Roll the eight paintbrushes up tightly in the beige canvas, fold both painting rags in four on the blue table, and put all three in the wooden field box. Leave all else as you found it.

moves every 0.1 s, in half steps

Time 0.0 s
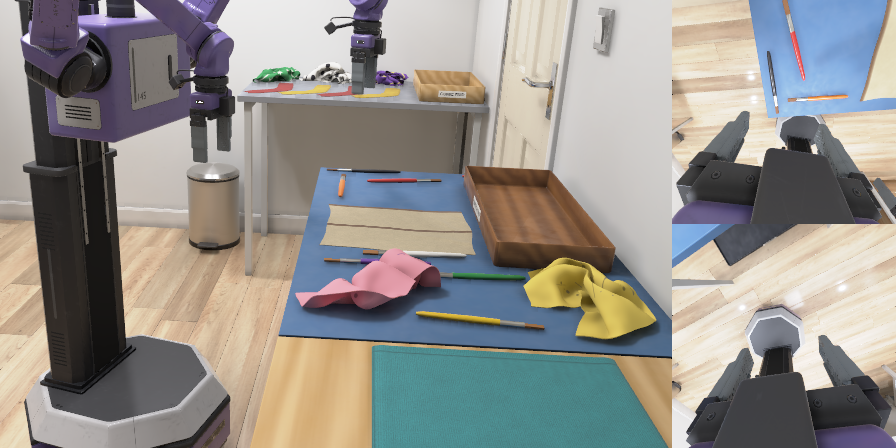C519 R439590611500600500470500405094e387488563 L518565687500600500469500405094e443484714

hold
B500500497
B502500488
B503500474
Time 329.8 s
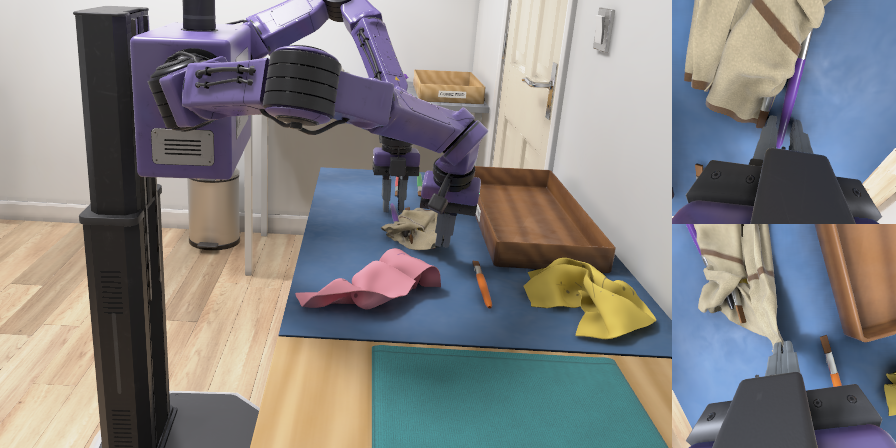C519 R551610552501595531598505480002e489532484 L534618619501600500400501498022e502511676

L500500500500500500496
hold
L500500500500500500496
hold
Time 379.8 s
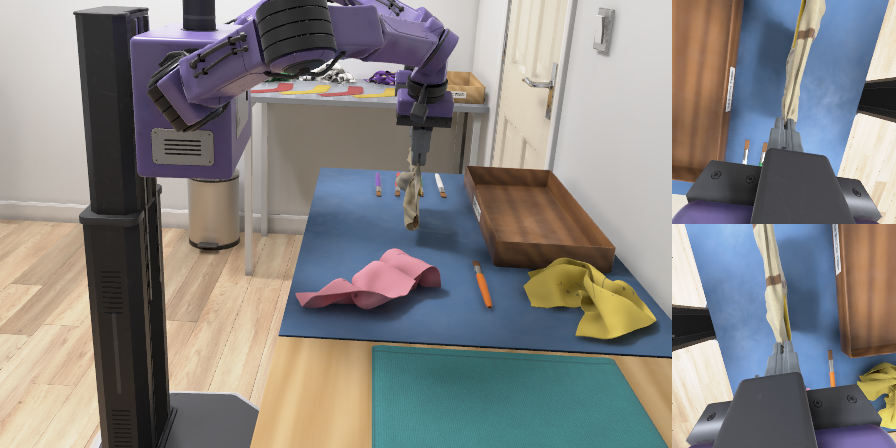C519 R539578569501596528600500496003e487515488 L544578619500596472400501505003e489502694

hold
hold
hold
hold
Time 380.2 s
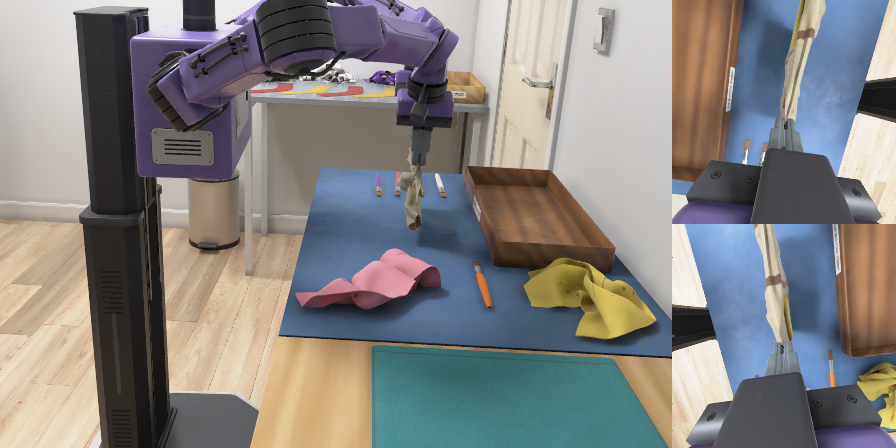C519 R539578569501596528600500496003e487515488 L544578619500596472400501505003e489502694

hold
hold
hold
R499504498 L500506500
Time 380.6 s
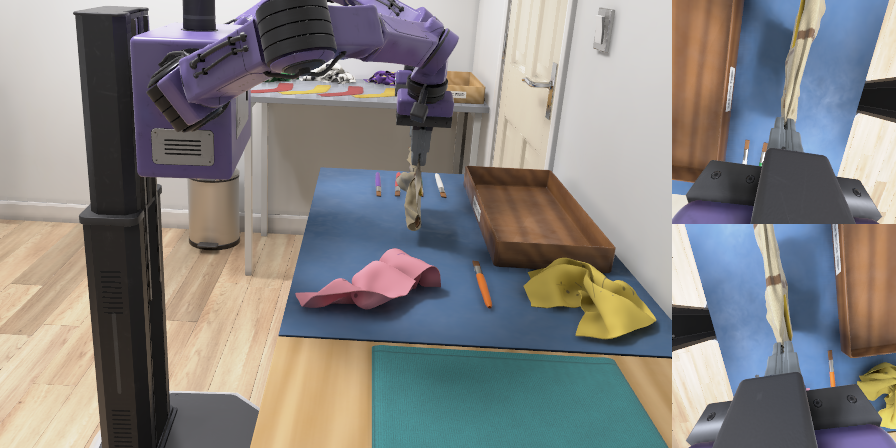C519 R539578569501596528600500496003e487515488 L544578619500596472400501505003e489502694

R497512500 L500512500
R497526500498500501500 L496526501500500503500
R494538500497500503500 L494538502501500504500e514516501
R489550502497500505500 L487552503504500505500e516518500
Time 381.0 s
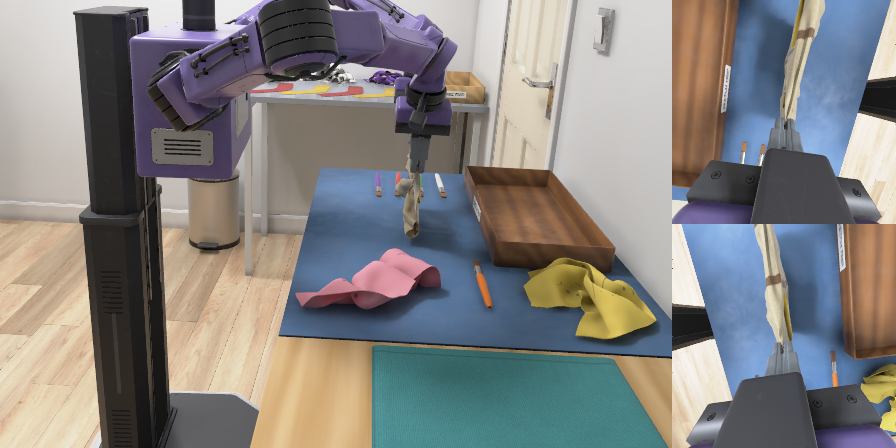C519 R539582568500596527600501496003e487516488 L543582620498596473400500505003e490504694

R481556503497498505500 L481558503504500505500
R473558502497498505500 L474560504504500505500
R467558502495498504500e507520496 L469556503504500505500
R463554503495500504500 L463554503504500505500
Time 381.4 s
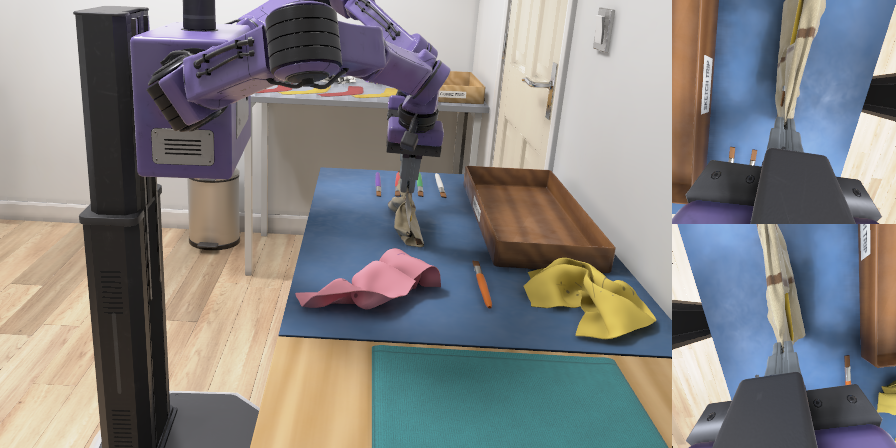C519 R534592569497597525600504497003e489519489 L539592620496597475400497505003e492506694

R460552503497500505500 L459552504504500505500
R459550504497500505500 L456550504504500505500
R456548504497500505500 L454548505505500506500
R451546505497500505500 L451546505505500506500
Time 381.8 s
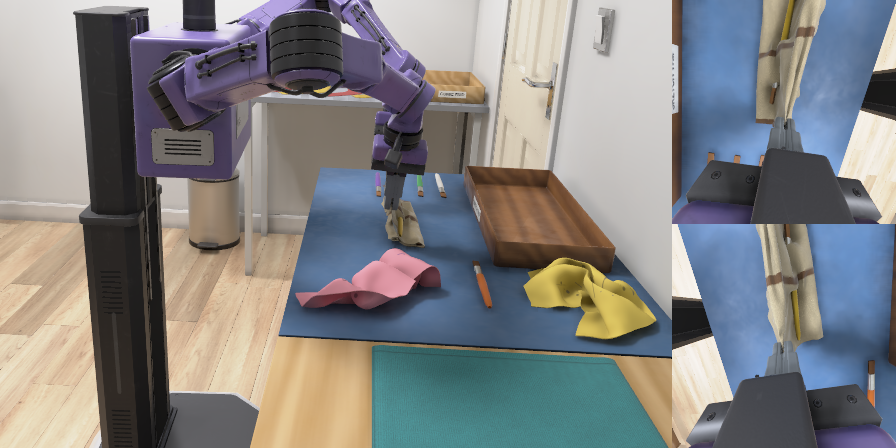C519 R528600569494597523600507497003e490521488 L533600621493597477400494505003e493507693

R450544504497500505500 L449544505
R450542504497498505500 L447542506504500505500
R447540503497498505500 L447540506504500505500
R447540503497500505500e506512500 L447540506505500506500e505506496
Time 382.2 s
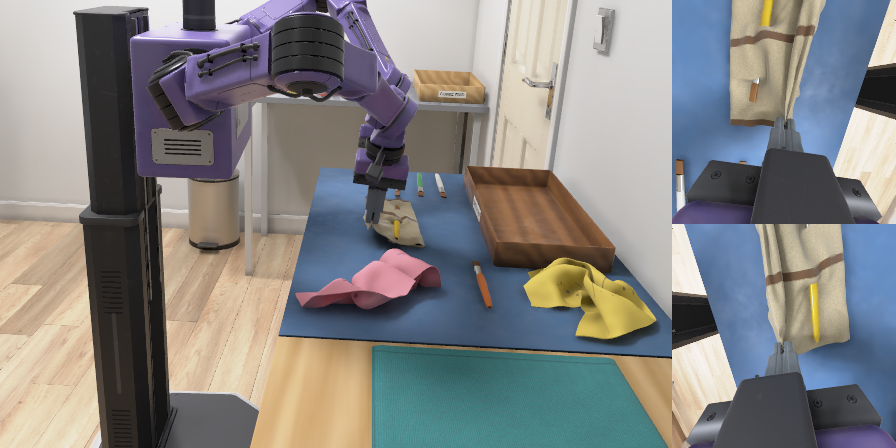C519 R519608570491597521599510497003e491522489 L523608621490597480401491505003e493507692

R447538503497500505500e506514500 L447540503505500506500
R450536504495500507500 L450536504505500506500
R456532504 L456532504504500505500
R467524502 L466524503
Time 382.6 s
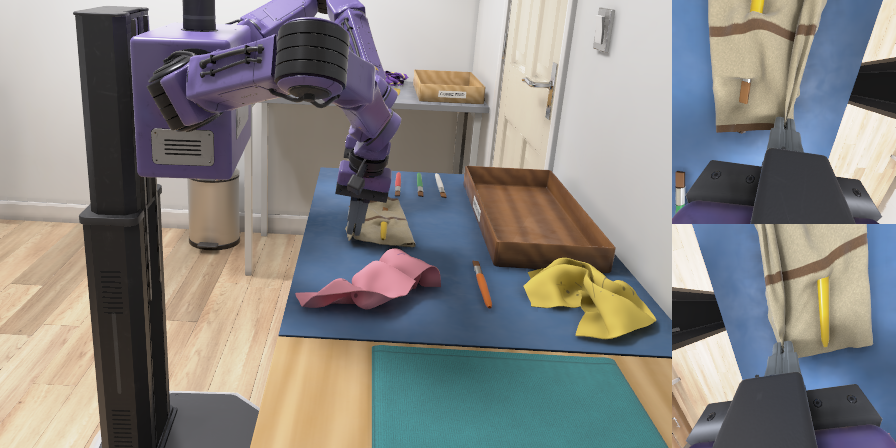C519 R511614571488598518599513496003e492524489 L515614622488598482401488504003e494507691

R477516501497500503500 L476516503501500504500
L487508501
hold
hold
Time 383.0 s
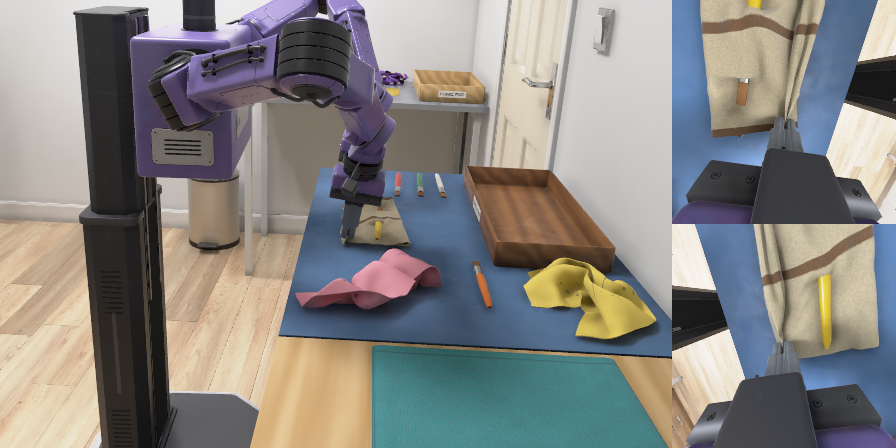C519 R509616571487598517599514496003e493524490 L512616622486597483401487504003e495508690

hold
hold
hold
hold
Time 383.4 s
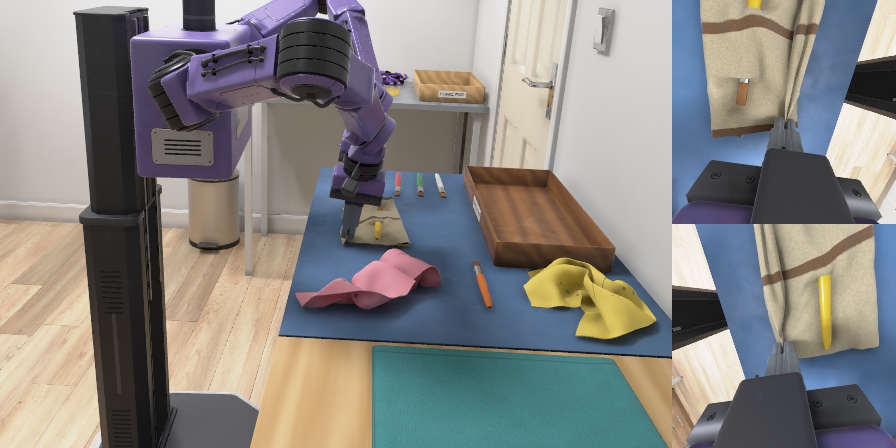C519 R509616571487598517599514496003e493524490 L512616622486597483401487504003e495508690

hold
hold
hold
hold
R499500498500500500510
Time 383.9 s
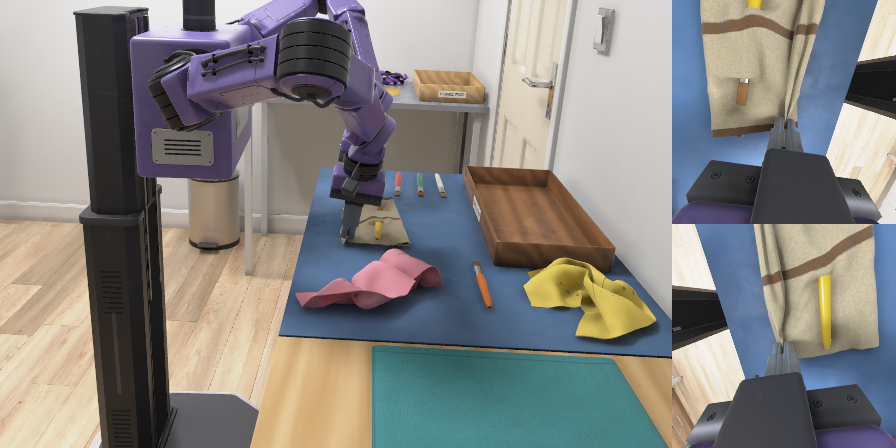C519 R509615571487598517599514496003e493524490 L512616622486597483401487504003e495508690

R499500498500500500508
hold
hold
R498500501500500500511
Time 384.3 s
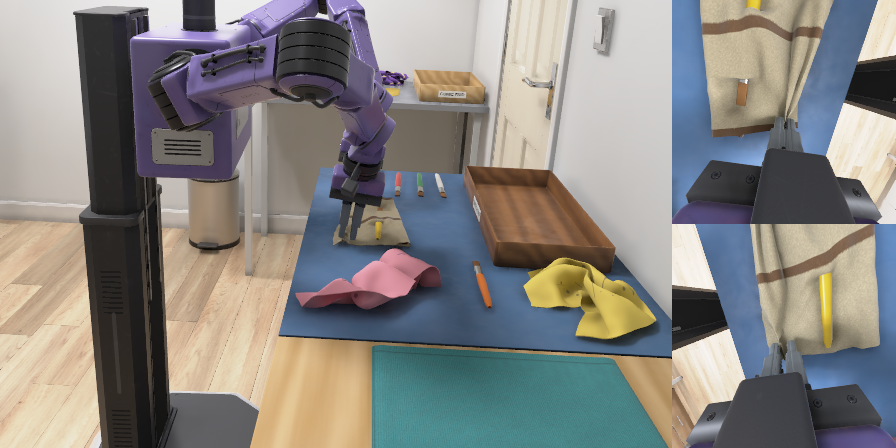C519 R509616571487598517599514496011e492524490 L512616622486597483401487504003e495508690

hold
hold
hold
R501494502
R504478502502500499500
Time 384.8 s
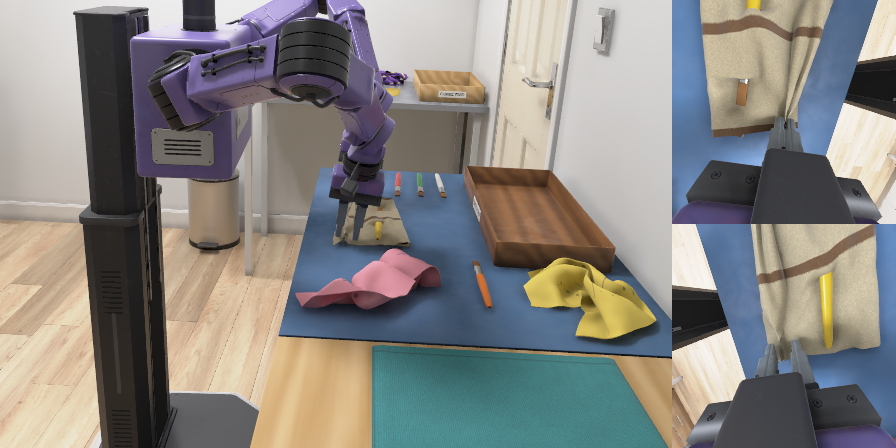C519 R508615571487598517599514496022e493524490 L512616622486597483401487504003e495508690

R510458502502500496503
R525440505503500492500
R543432507502500490500e486478496
R563436511502500487500e495482504
